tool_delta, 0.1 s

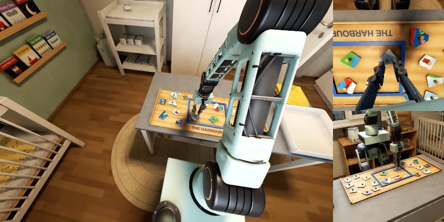R 198 661 431, -1 100 0, -100 -1 -7, 24. Base. Camera 727, 0 83 55, 100 0 0

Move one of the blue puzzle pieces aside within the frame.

R501497507500500499500 B500500500
